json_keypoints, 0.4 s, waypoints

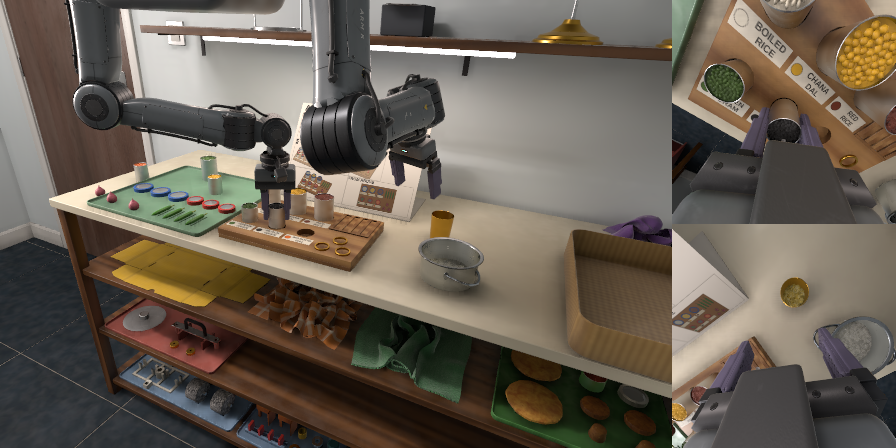R 315 -337 958, 32 -13 -94, -39 -92 0, 94. L 199 -21 860, 0 0 -100, 51 -86 0, 41. Base. Camera -593 -548 1289, 82 38 -43, 43 -90 3
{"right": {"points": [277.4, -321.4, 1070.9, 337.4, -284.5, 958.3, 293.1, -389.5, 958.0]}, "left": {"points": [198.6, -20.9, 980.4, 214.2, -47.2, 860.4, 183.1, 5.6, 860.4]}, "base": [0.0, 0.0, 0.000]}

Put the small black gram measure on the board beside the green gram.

{"right": {"points": [277.3, -321.7, 1070.9, 337.4, -284.9, 958.3, 293.0, -389.9, 957.9]}, "left": {"points": [198.6, -21.0, 970.6, 211.9, -43.3, 850.6, 185.6, 1.3, 850.6]}}
